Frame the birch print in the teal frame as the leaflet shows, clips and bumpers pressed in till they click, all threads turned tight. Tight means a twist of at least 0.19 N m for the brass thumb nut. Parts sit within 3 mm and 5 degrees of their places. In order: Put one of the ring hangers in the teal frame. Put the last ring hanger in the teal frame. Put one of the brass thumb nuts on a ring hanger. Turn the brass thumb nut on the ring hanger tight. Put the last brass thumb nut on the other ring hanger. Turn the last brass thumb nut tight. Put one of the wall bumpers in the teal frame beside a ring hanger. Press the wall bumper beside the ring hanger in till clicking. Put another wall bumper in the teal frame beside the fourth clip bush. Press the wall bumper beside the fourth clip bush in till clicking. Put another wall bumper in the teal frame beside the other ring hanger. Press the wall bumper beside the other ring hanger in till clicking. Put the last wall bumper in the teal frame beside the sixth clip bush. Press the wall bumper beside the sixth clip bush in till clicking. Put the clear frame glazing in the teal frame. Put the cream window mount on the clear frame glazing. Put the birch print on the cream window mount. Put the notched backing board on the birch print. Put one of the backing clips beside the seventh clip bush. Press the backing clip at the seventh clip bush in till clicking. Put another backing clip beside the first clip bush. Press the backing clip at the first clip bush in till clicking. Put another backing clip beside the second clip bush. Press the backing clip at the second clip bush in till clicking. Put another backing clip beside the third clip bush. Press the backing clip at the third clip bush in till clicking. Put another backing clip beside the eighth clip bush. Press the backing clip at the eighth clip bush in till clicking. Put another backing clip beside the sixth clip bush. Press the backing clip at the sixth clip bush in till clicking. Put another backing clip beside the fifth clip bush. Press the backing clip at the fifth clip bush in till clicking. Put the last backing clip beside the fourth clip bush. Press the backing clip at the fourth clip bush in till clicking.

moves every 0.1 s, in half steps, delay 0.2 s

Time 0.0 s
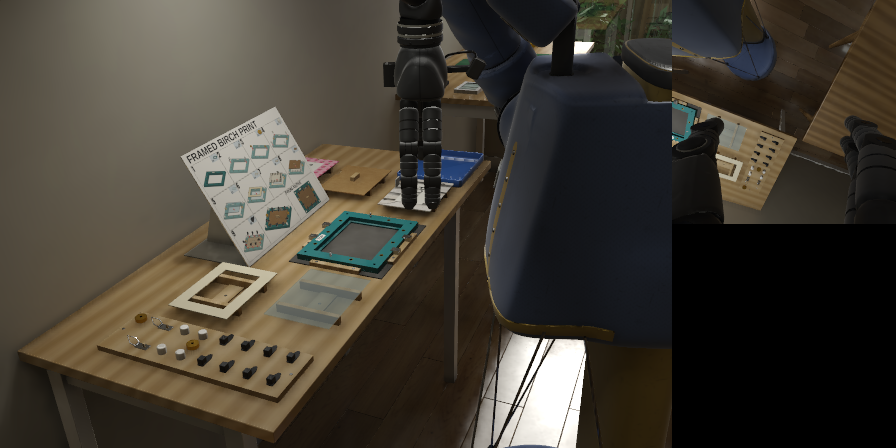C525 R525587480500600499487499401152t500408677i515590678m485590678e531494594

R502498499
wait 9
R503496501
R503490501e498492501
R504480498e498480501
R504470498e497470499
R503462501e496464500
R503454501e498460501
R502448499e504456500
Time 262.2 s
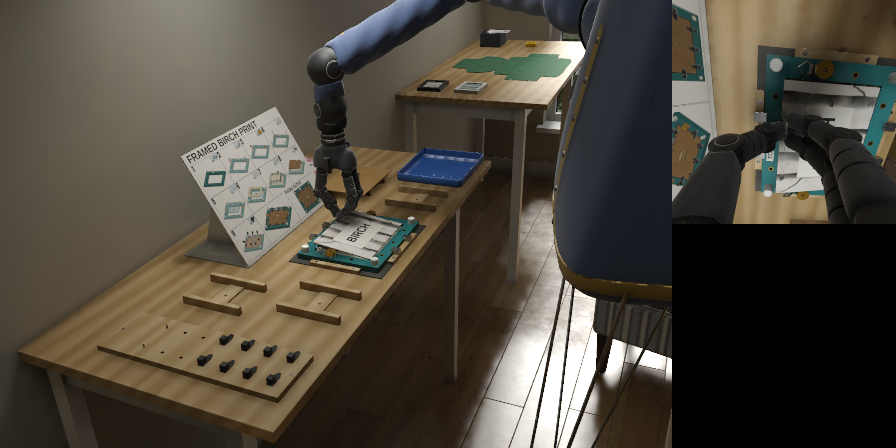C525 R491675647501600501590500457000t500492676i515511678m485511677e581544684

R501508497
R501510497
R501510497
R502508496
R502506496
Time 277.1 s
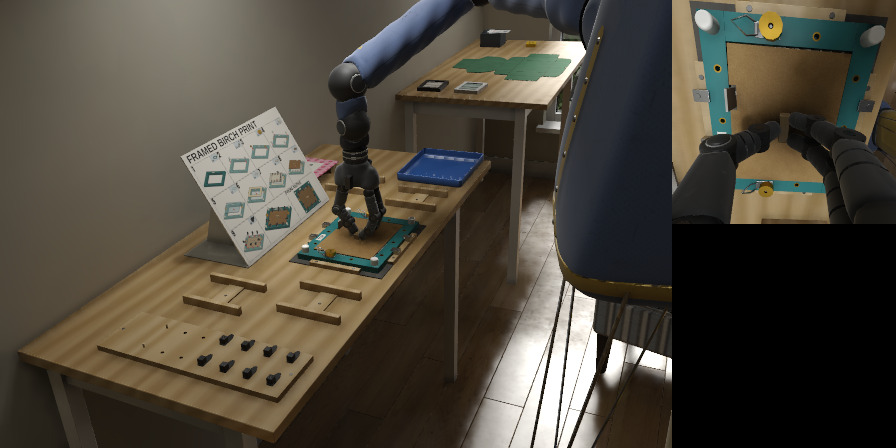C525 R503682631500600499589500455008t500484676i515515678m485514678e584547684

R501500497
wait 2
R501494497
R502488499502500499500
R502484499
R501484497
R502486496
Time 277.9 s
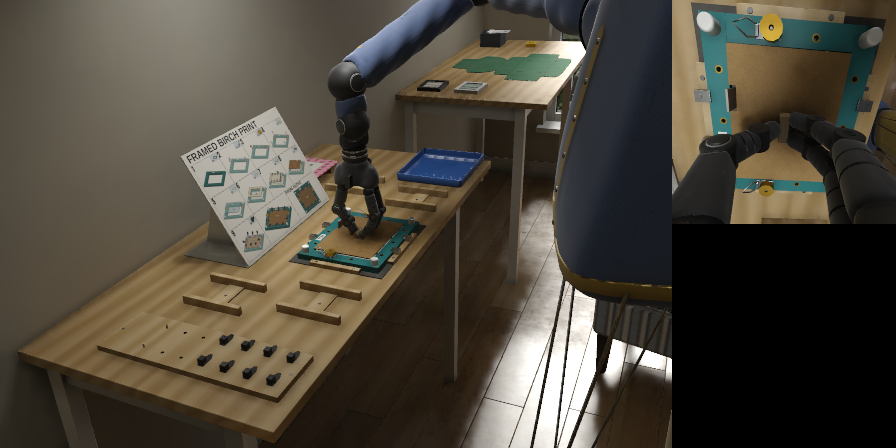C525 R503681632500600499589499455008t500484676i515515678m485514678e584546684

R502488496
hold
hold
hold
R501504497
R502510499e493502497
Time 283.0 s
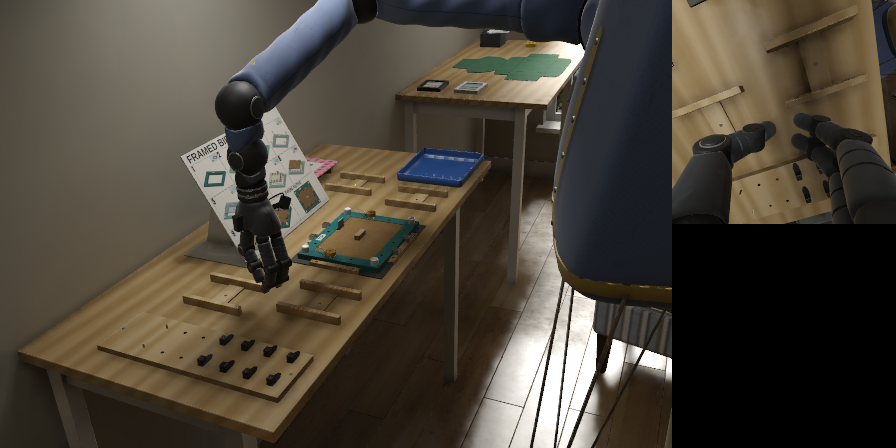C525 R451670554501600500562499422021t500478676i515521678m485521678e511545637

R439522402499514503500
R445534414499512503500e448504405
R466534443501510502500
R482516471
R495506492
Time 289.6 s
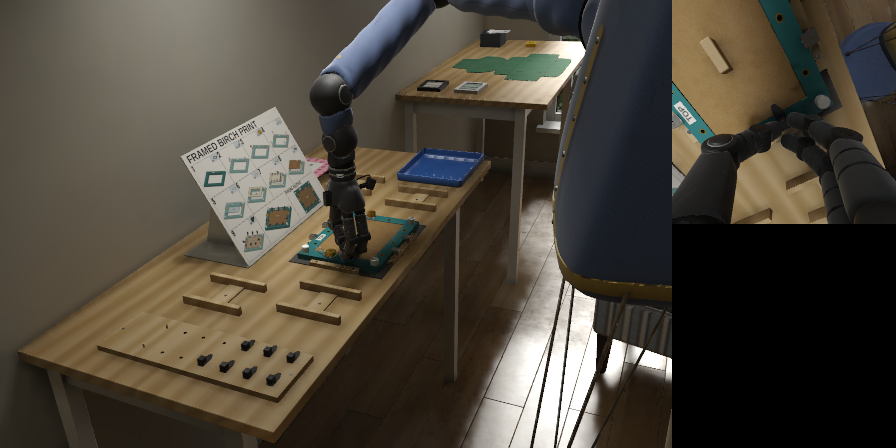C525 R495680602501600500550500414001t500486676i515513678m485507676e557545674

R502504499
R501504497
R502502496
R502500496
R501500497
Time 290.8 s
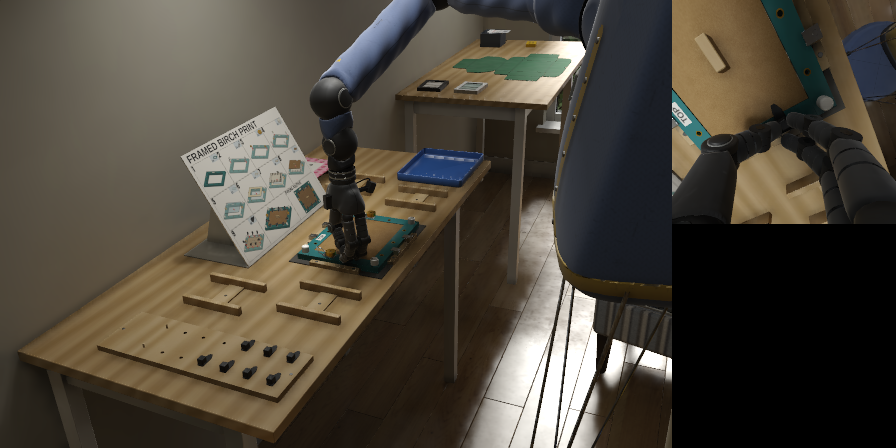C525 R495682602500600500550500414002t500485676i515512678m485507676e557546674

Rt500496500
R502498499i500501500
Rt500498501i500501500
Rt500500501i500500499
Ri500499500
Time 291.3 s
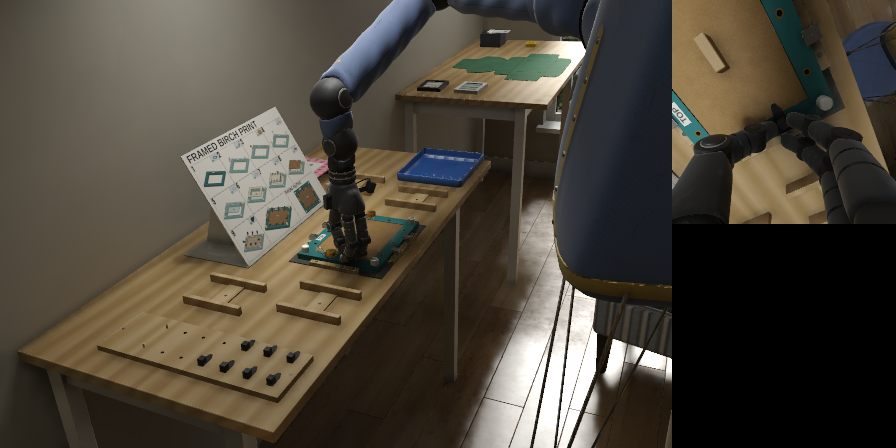C525 R495682602500600500550500414007t500480675i515512678m485507676e557546674

Ri500499500
Rt500501500
Rt500502499
Rt500501499
R501490497t500499500i500499500
R501480497t500498501i500501500m500501500
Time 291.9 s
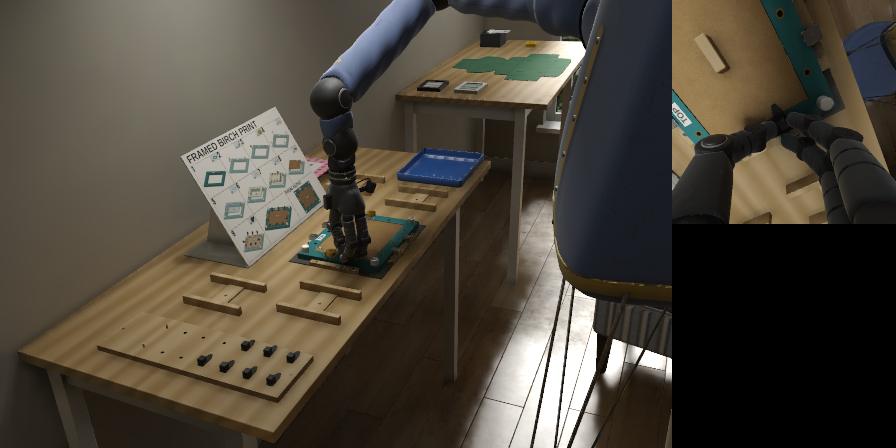C525 R495682602500600500550500414007t500480676i515513678m485507676e557546674

R502472496t500496501i500503500m500503500
R506472494496500498500i500508500m500511501
R516480487485500491500t500499500m500511501
R524490482478500488500t500501500m500509501
R518494488485500491500m500505501
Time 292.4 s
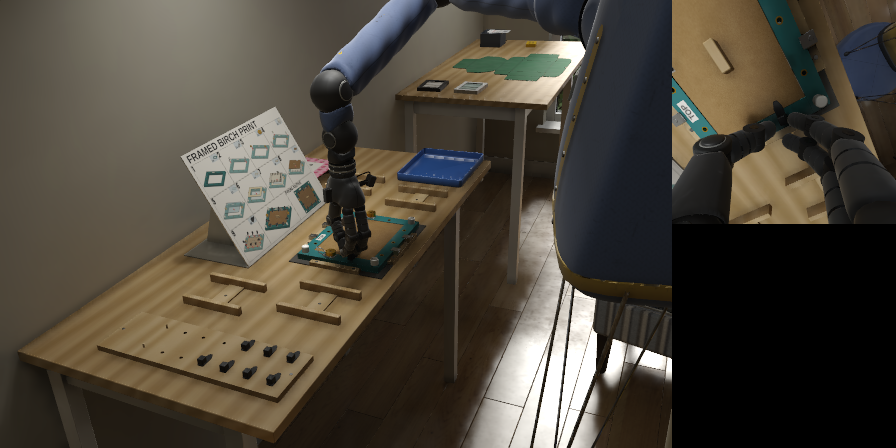C525 R496677601501600499550498414013t500477676i515515678m485510676e559544675

R506496494
hold
hold
R487500509514512507500t500499500m500501500e486494493
R475502521525522513500e476492489
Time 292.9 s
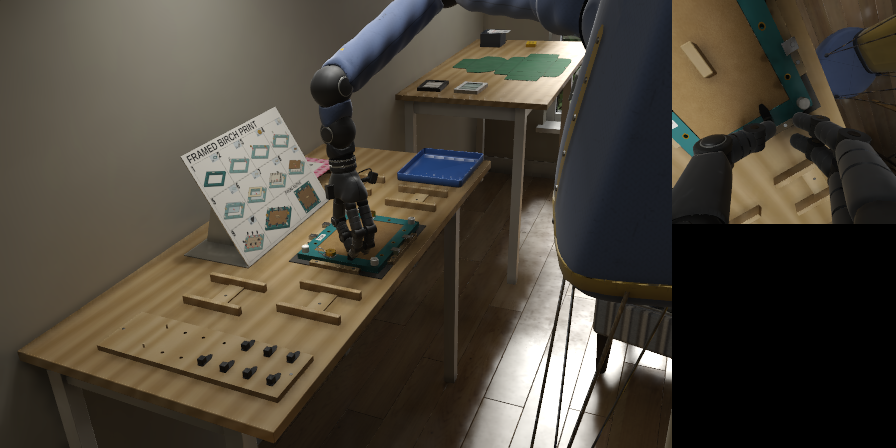C525 R499676599507599488550486414019t500478676i515520678m485519678e563545677

R483504514518516510500m500501500e478500488
R497506502
R501510497
R502516499
R502516499
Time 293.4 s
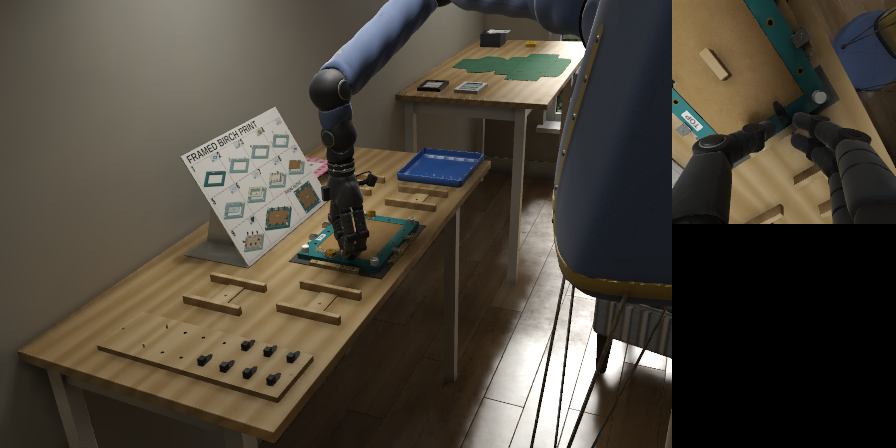C525 R495678602501600499541499409021t500477676i515520678m485520678e559544675

R502512496
R502506496
hold
hold
Rt500504500i500495499m500496500
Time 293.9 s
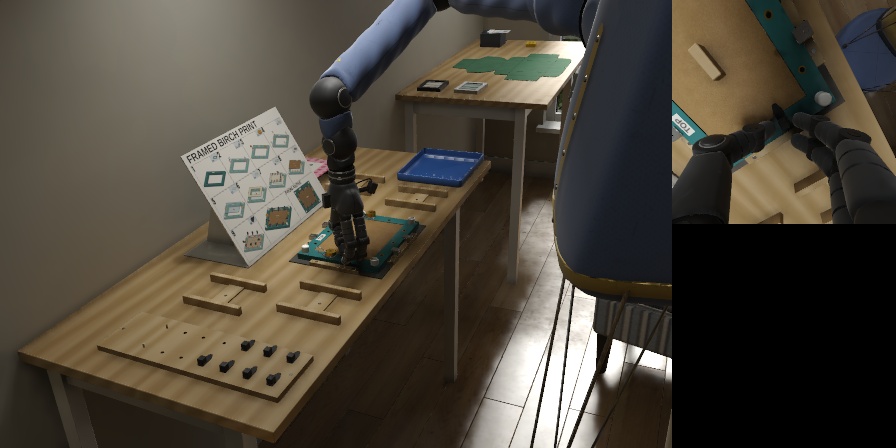C525 R495682602500600499541499409021t500478676i515520678m485521678e558547674

Ri500494499
Rt500504500i500494500m500496500
Rt500504500i500495500m500495500
Rt500504500i500496500
Rt500504500i500495500m500495500
Rt500504500i500500499m500495500
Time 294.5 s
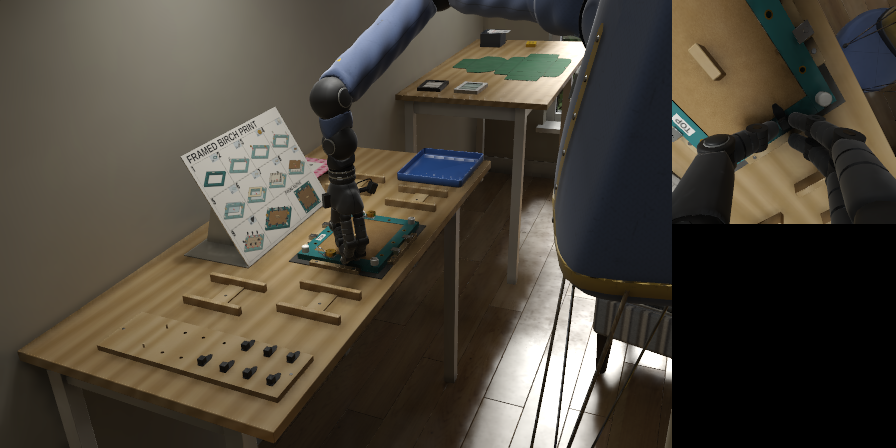C525 R495682602500600499541499409010t500482676i515514678m485516678e558547674

Rt500499500m500495500
Rt500499500m500495500
Rt500502499i500497499m500500499
Rt500504499i500496500m500500499
R501498497503492501500
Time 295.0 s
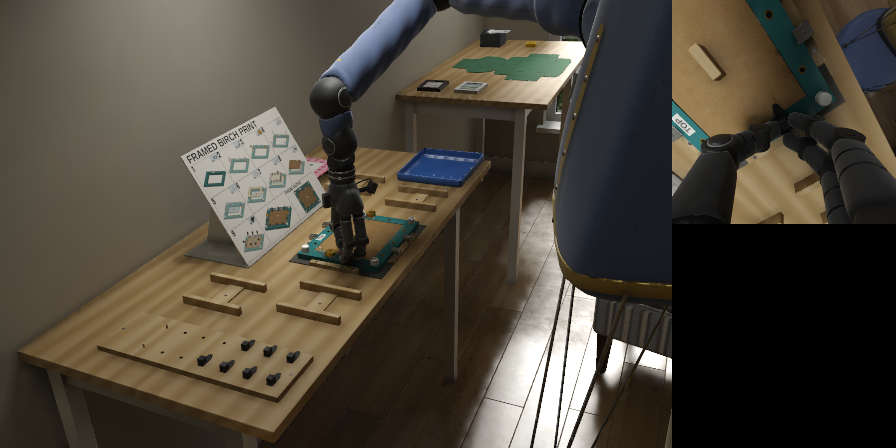C525 R495682602500600499541499409005t500484677i515514678m485509678e558547674

R502496496501484502500
R502496496500482500500
R503498498500482500500i500496498
R501498497
hold
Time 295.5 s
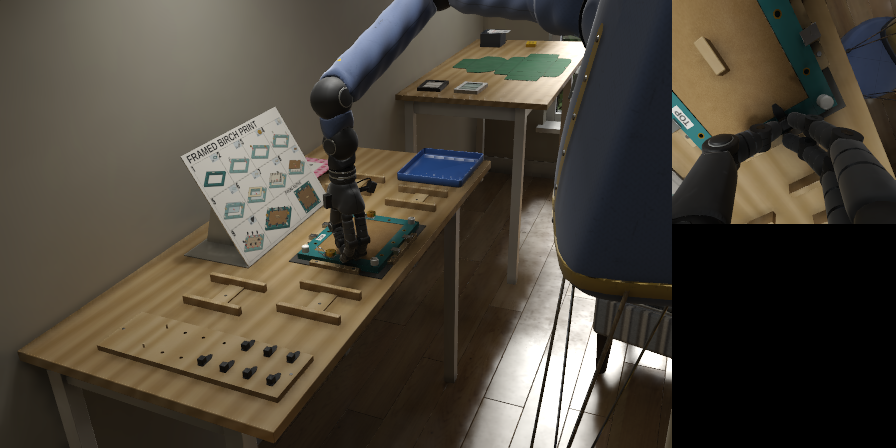C525 R495682602500600500549500413003t500486676i515513679m485509677e557546674

hold
hold
Rt500498500i500499500
Ri500499500
Ri500499500
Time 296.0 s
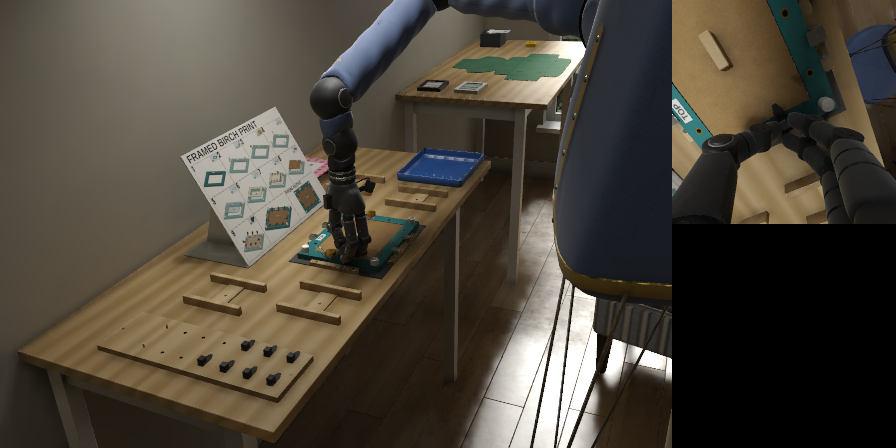C525 R495682602500600500553500415003t500486676i515513678m485509677e557546674

Rt500498500
Ri500499500
hold
Rt500498500
hold
Rt500498500
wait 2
R502488499t500498500i500507499m500511501
R502480499i500509499
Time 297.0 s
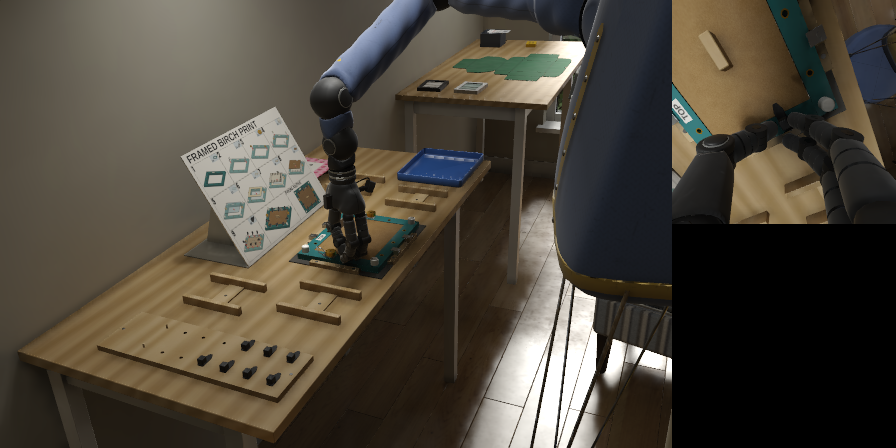C525 R495682602500600500553500415008t500480677i515514679m485509677e557546674

R504474495499500498500
R507474493495498496500i500503500e510484505
R517482486487500492500i500499500
R525490479480500487500m500501500
R519494485484500489500
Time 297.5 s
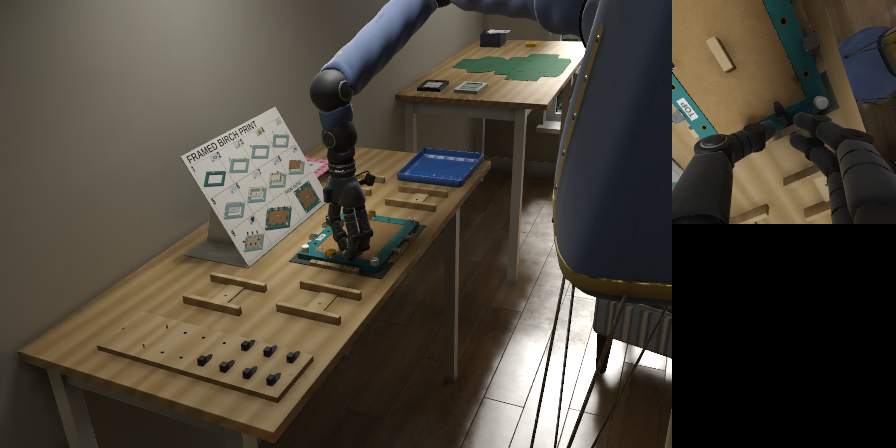C525 R496677602501600498554498416020t500478677i515522678m485519678e559544675

hold
hold
hold
R485500507514512507500t500499500i500501501m500501500
R473504517526524514500
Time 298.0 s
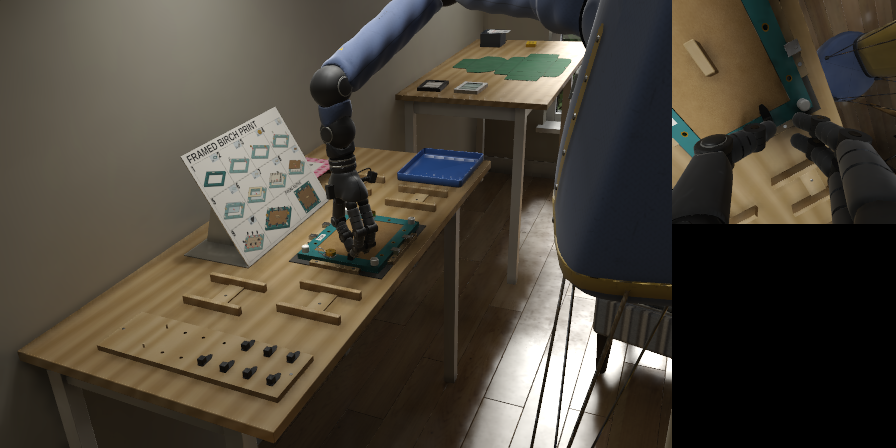C525 R499676599508599488553486416019t500478677i515520678m485520678e562544676

R480504513519518511500
R495506503
R502510499
R503516498
R502516496
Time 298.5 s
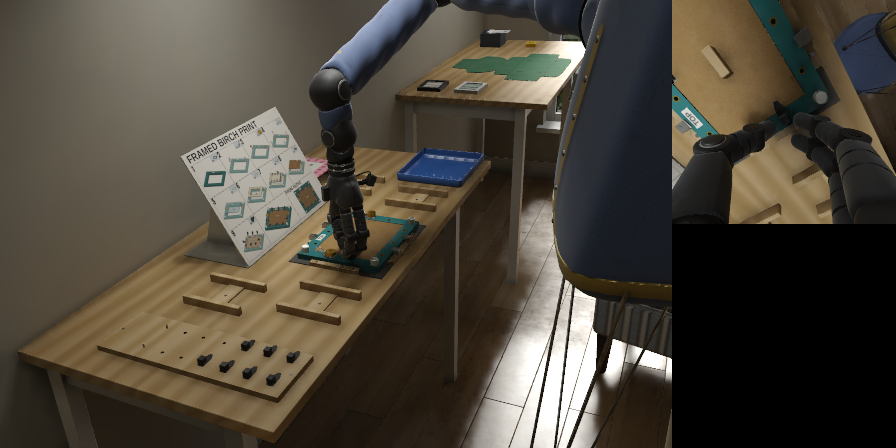C525 R495678602500600500543500410021t500478677i515521678m485521678e559544675

R501512497
hold
R502500499
hold
hold
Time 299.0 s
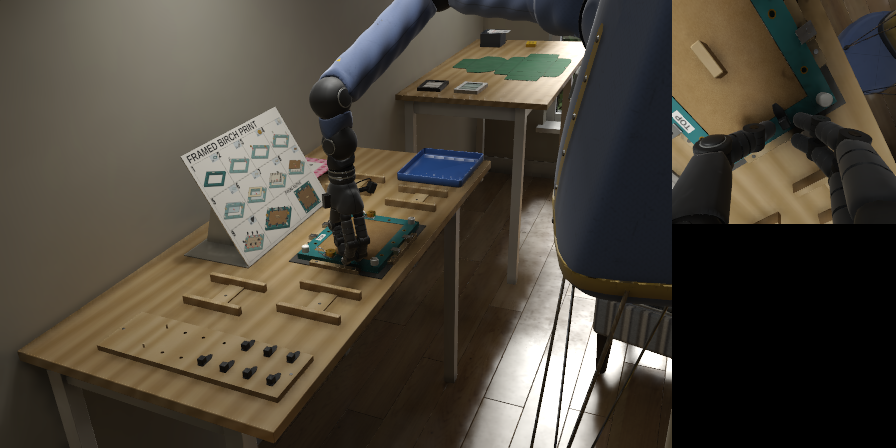C525 R495682602500600500543500410021t500478677i515521678m485521678e558547674

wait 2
Rt500505500i500494500m500495500
hold
Rt500505500i500494500m500495500
Rt500505500i500494500m500495500
Rt500505500i500494500m500495500
Rt500505500i500497499m500495500
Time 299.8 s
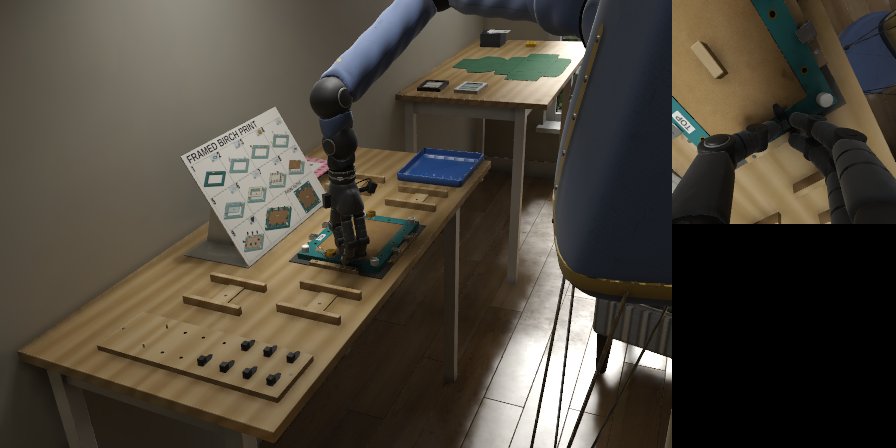C525 R495682602500600500543500410012t500482677i515516679m485517678e558547674

R501498497t500501500i500499499m500494500
Rm500494500
Rt500503498i500495498m500499499
Rt500504499m500500499
R502498496500494500500t500504499i500494499
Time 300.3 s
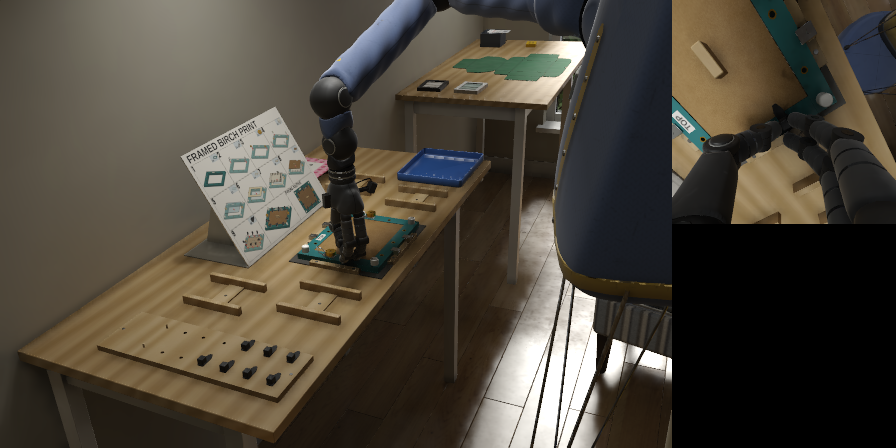C525 R495682602500600500543500410004t500486677i515514679m485509678e558547674

R502496496500480500500e496496498
R502498496500478500500
hold
hold
hold
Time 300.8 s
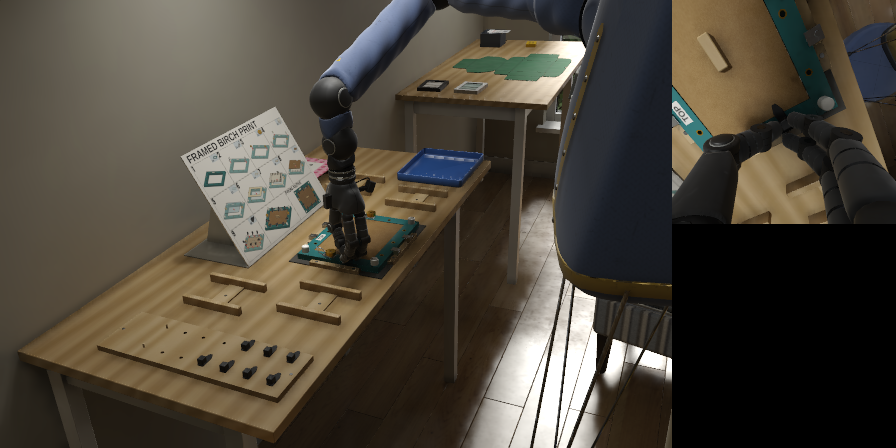C525 R495682602500600500553500415002t500486677i515513679m485509677e557546674

hold
Rt500498500i500499500
Ri500499500
Ri500499500
Rt500498500i500499500
Ri500500499
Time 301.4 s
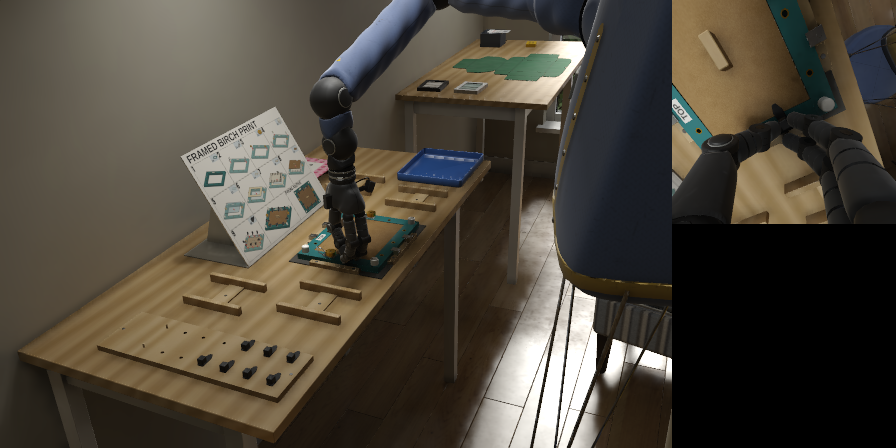C525 R495682602500600500553500415004t500484677i515513679m485509677e557546674

Ri500501500
hold
Rt500498500
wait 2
Rt500498500
Rt500498500
R501496497t500499500i500504499m500509501
R501488497t500497500i500508499m500511501
R501480497t500498500
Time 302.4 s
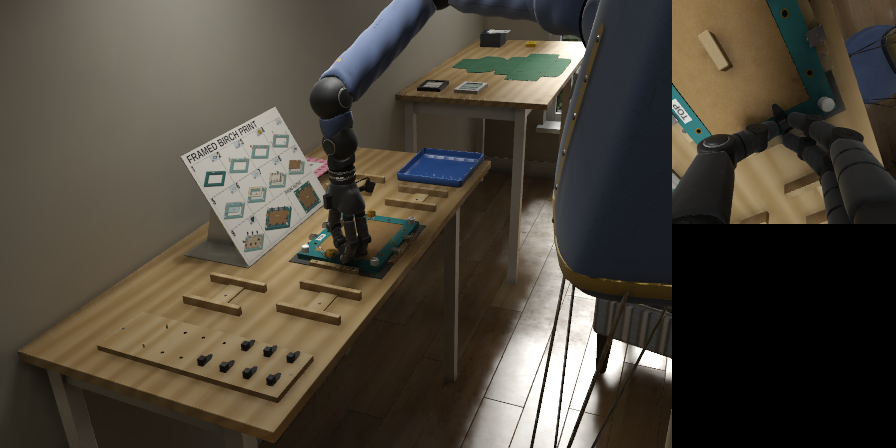C525 R495682602500600500553500415008t500481677i515514679m485509677e557546674

R503474498i500504500m500505500
R508474495496500498500i500501500
R517482486486500490500i500499500
R526490481480500487500
R519494485485500491500
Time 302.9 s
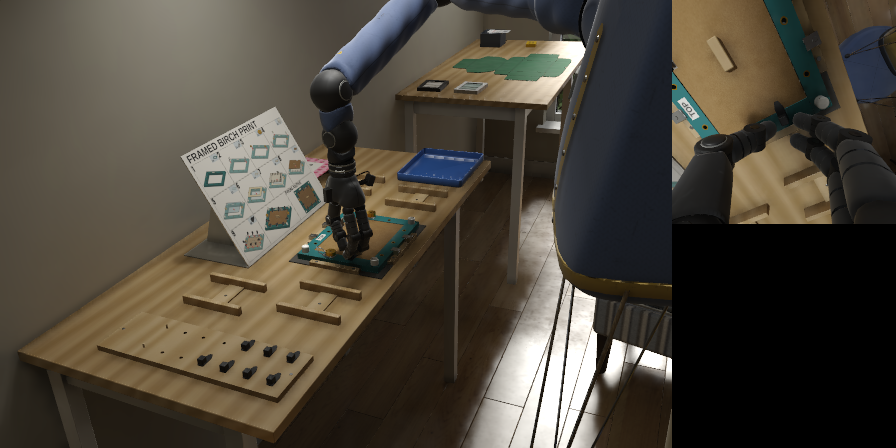C525 R496677602501600498553498415019t500479677i515521678m485519678e559544675

hold
hold
hold
R501502497
R500504500
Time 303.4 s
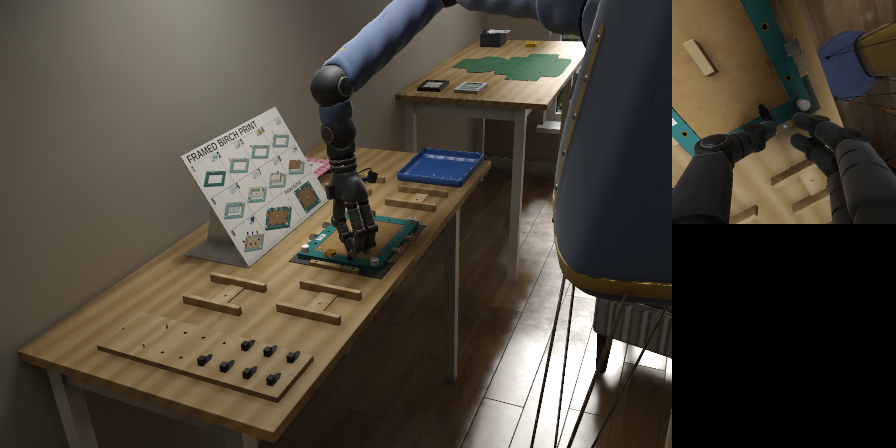C525 R499676599507599488553486416019t500479677i515520678m485520678e563545677

R500506500
R501506497
R502508496e496500498
R502510496e493502500
R504512495499498498500t500498501
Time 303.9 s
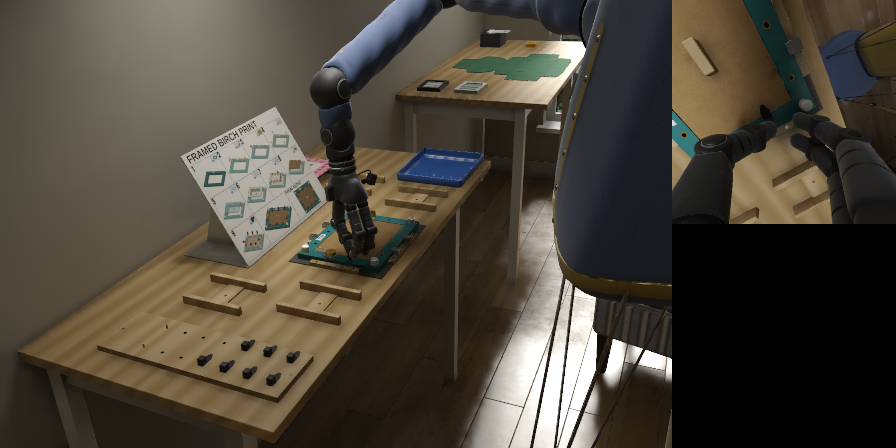C525 R499678599507599488553486416018t500479676i515520678m485520678e562546677

R504514495
R504516495t500497502
R503518493t500496502
R505518492t500495503
Rt500494504
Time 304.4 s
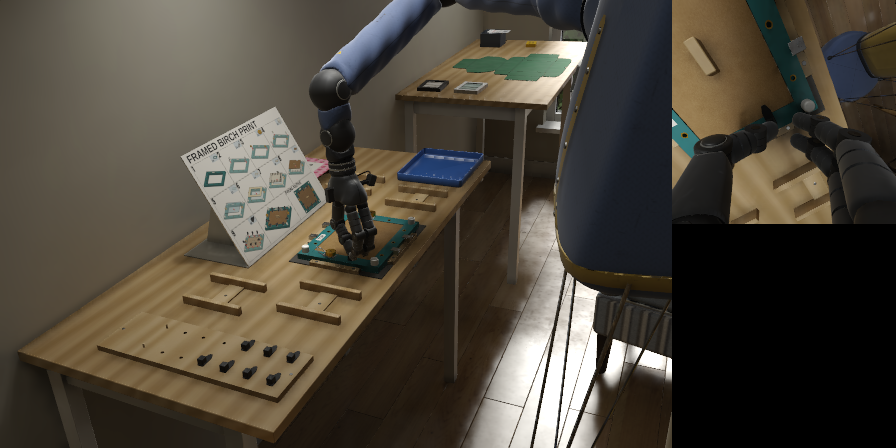C525 R499678600507599490553487416016t500482675i515520678m485520678e561545676

Rt500493504
Rt500492504
R505516492t500490505i500501500m500501500
R505506492
R503490491t500489505
R491468479497500499500t500490504
R476450466t500492502
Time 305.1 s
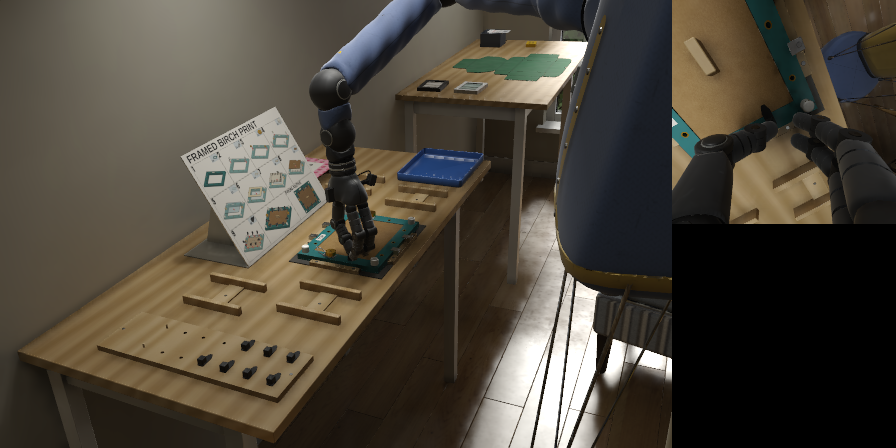C525 R499678599507599490553487416019t500479677i515521678m485521678e561545676

R457458440502500499500t500503498e439482468
R437480417503502501500t500506497e405488445
R423494402504502502500
R419498400504502502500t500503499
R421500401504500502500
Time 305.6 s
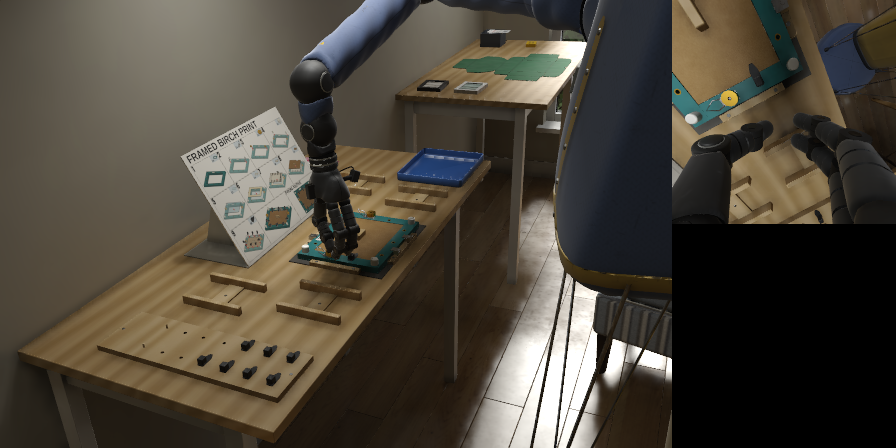C525 R487670585507599490552488416023t500475677i515521678m485521678e548541669

R423498402505500504500t500501500e404506422
R423498402505502504500e408504417
R420496399503502505500e415504412
R420498399503502505500e420510406
R420496402e427508402
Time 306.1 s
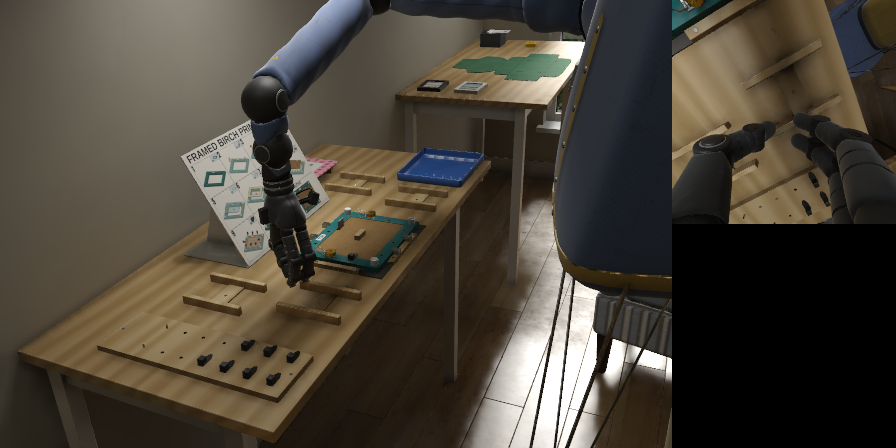C525 R464671558505600494552492415021t500477677i515521678m485521678e520542646

R420498402504502502500
R421498401505502504500
R419500400
R423510402503500505500e443514387
R429524408503502505500
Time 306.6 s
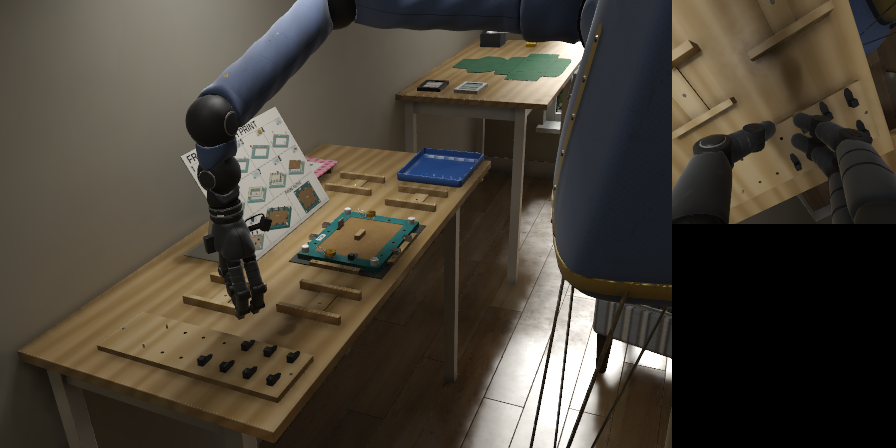C525 R442670531503600497550496414021t500477677i515521678m485521678e498544618

R438536419503502505500
R458536446
R478520474502500503500
R495508492
hold
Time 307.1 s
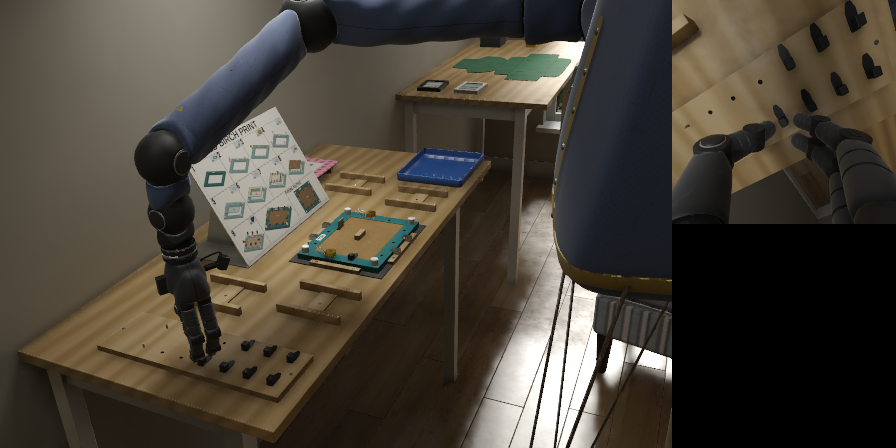C525 R425678511501600500550499413021t500477677i515521678m485521678e487550590

R502498499
hold
hold
hold
hold
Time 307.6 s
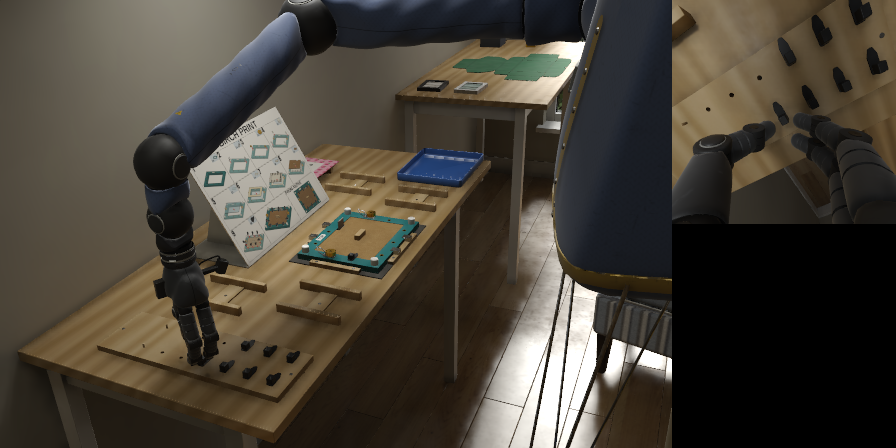C525 R424678511500600500550500413021t500477677i515521678m485521678e486551589

R504498500
hold
hold
R501498497
hold
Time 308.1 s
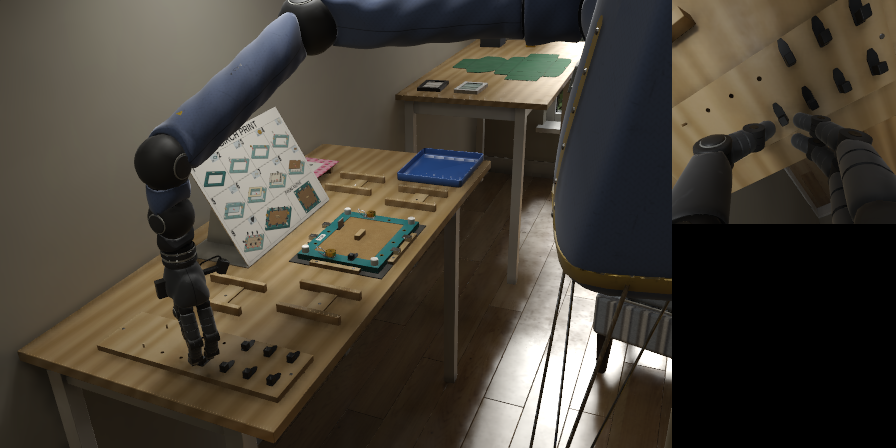C525 R425679511500600500550500413021t500477677i515521678m485521678e486551589

R501504497
R499512498
R499516498
R499516498
R501514497
R501508497
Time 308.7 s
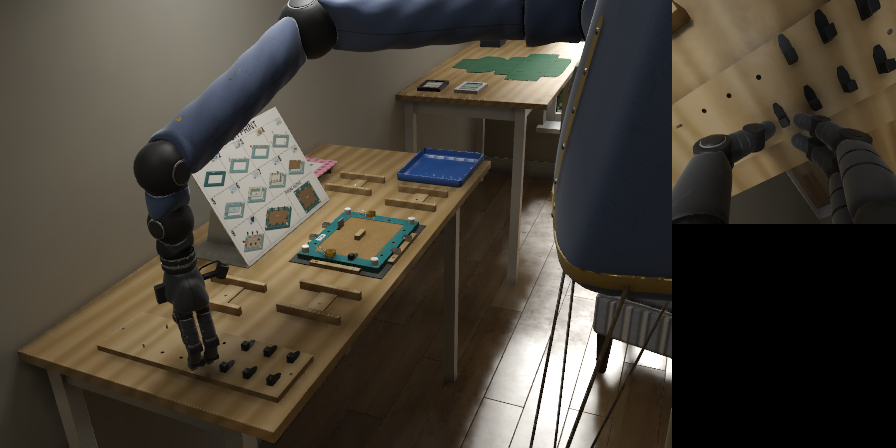C525 R424682511501600500550500413021t500477677i515521678m485521678e486552588

R502504499
hold
hold
Rt500505500i500495500m500495500
hold
Rt500505500m500495500
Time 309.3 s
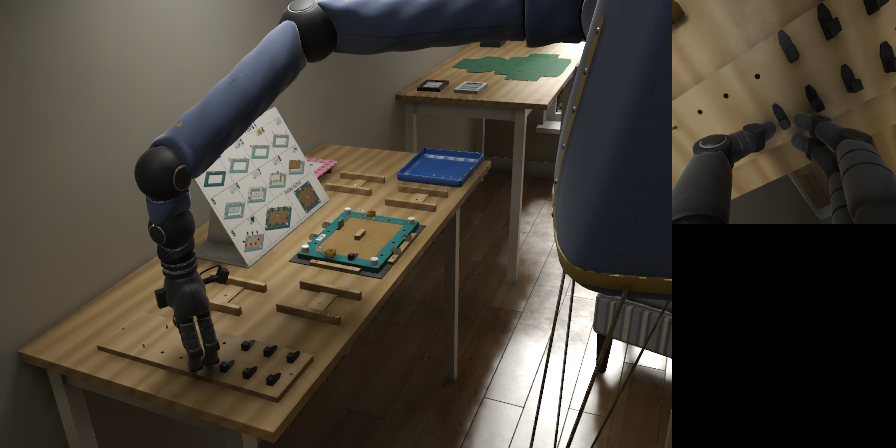C525 R424683511500600500550500413020t500478677i515521678m485521678e486554588

Rt500505500i500495500m500494500
Rt500505500i500495500m500495500
Rt500505500i500495500m500494500
Rt500506500i500495500m500494500
R502502496t500502499i500499499m500499499
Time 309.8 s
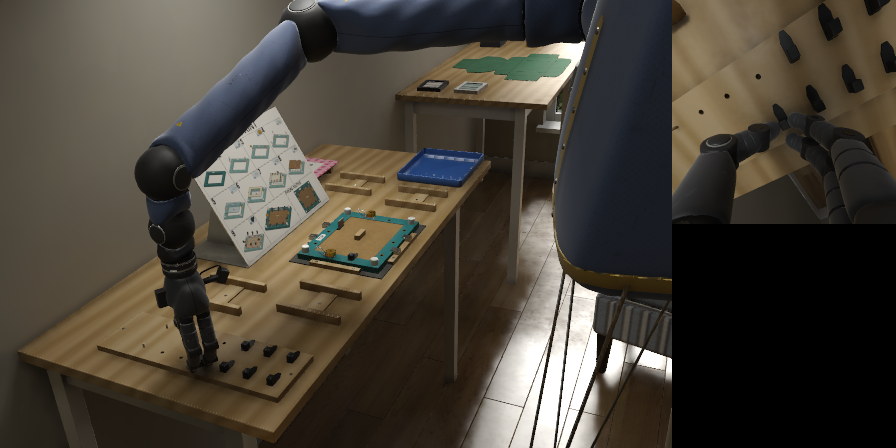C525 R424683511500600501550501413007t500484677i515514678m485512678e486554588

Rt500504498i500497498m500499499
Rt500506497i500494497m500498498
hold
R503498498
R503496498
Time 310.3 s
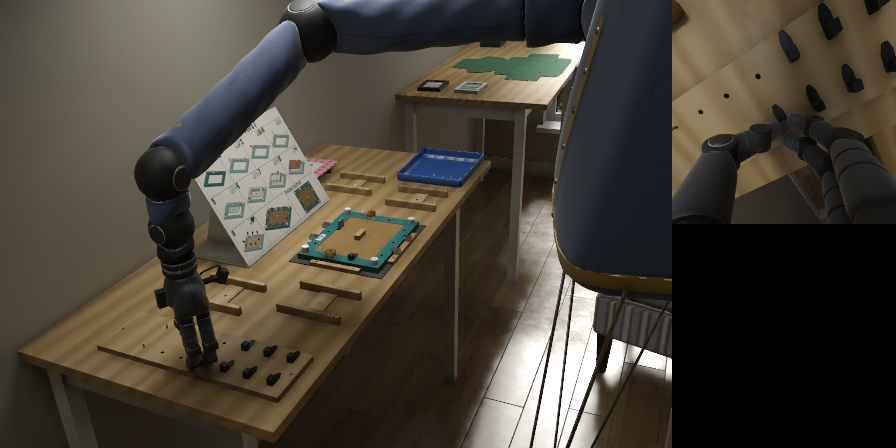C525 R424683511500600501550501413002t500486676i515513678m485508677e486554588

R501490497
R501482497
R502474499
R505460504500502500500
R510438515500506500500
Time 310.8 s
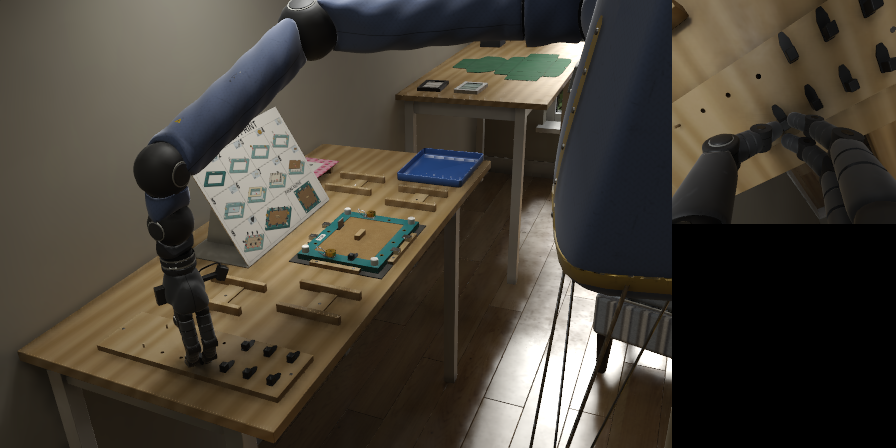C525 R424681511500600500550500413001t500487676i515513678m485507676e486553588

R520436542500516500500e514462551
R532456575500528500500e525450572
R544478598499538498500
R549490609499542498500
R552498614501544497500e552502602
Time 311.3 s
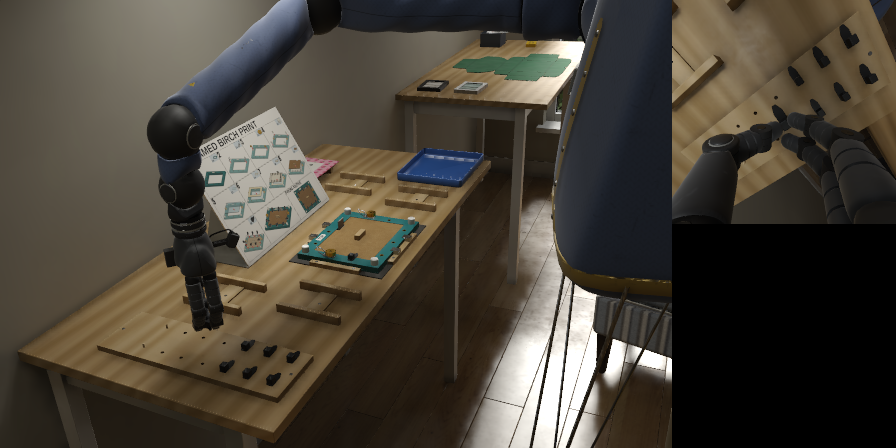C525 R429669523499600500535500406001t500487676i515513678m485507676e490543600

R551498612502544499500e555494596
R550496611502544499500e561504599
R550498611502544499500e565508594
R551498612502544499500e570508593
R551496612499544498500
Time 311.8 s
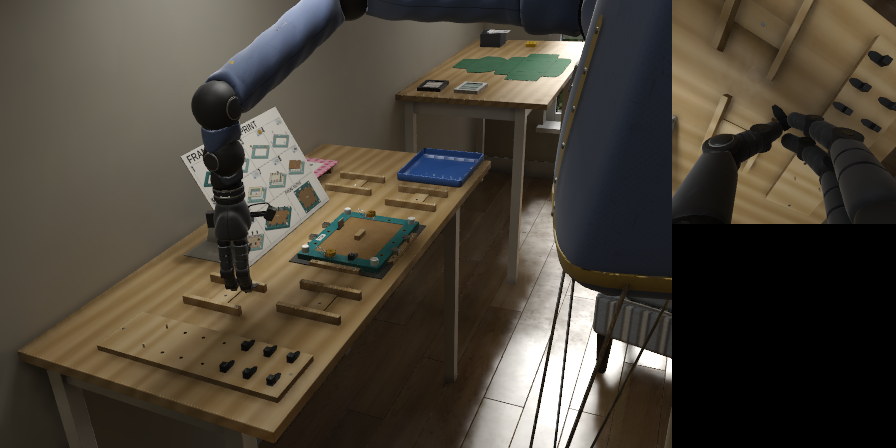C525 R443668555500600500494500400001t500487676i515513678m485507676e505542629

R549498613499544498500
R551502612502542499500
R550498611502542499500
R550496611502544499500
R548496612502544499500e583492563
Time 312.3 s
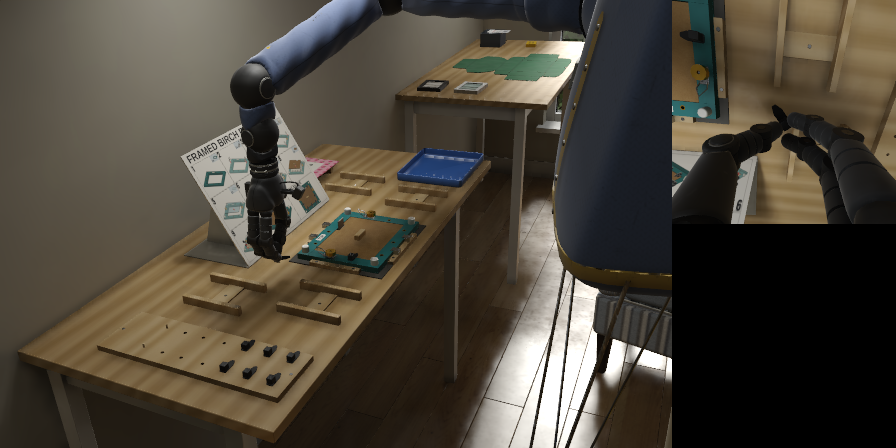C525 R457668586500600500454499411001t500487676i515513678m485507676e527544654

R549496613502544499500e586492559
R549500609502542499500e585502554
R546510601502540499500e577512545
R536526577502532499500e555518529
R522542548500520500500e529524515
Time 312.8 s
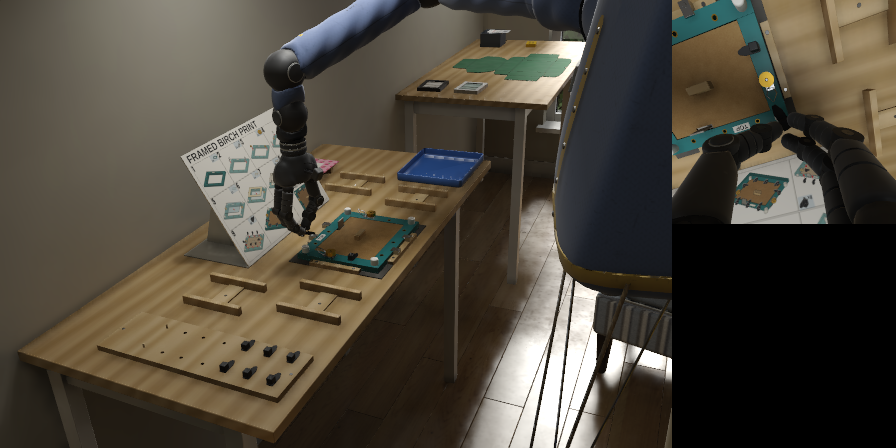C525 R470669617500600500422500437001t500487676i515513678m485507676e552544671

R510540522t500503499i500493497
R503526505501502502500
R503512498
hold
hold
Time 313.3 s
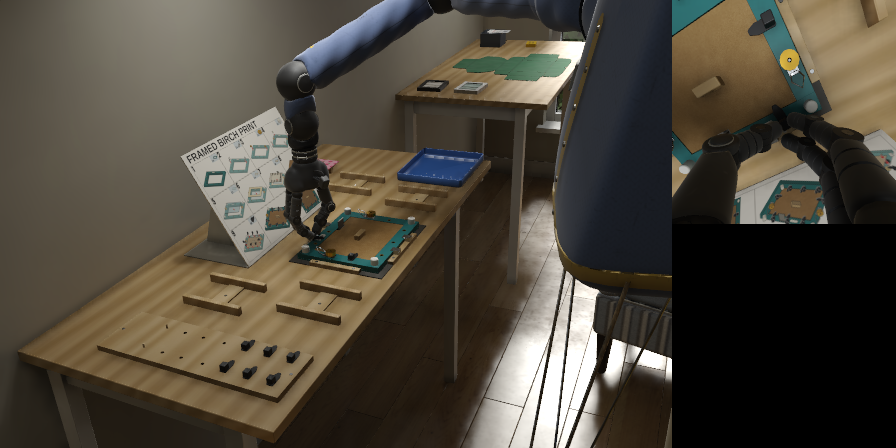C525 R474678627500600500415500448001t500486676i515513678m485507676e560548676

hold
R501498497
hold
hold
R501496497
